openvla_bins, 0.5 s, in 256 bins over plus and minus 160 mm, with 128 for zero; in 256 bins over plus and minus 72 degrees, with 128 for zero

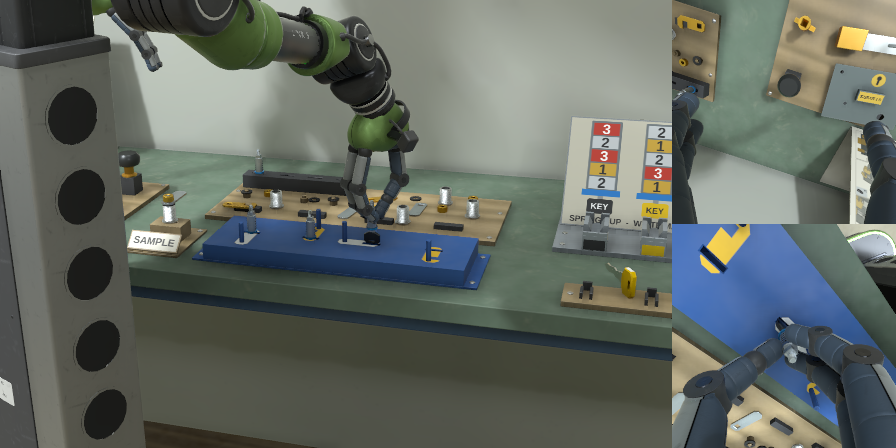R 54 -21 1412, -4 95 32, -82 15 -55, 0, tips 0 -9 145, 12 9 147, -12 7 147. L -363 -252 1630, 16 93 34, -98 11 15, 126, tips 0 75 145, 12 -74 147, -12 -74 147. Base. Camera 552, -1 -94 -35

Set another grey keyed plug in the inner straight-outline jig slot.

128 141 133 128 129 128 0 128 128 128 128 128 128 128 128 128 128 128 128 128 128 128 255 128 128 128 128 128 128 128 128 128 128 128 128
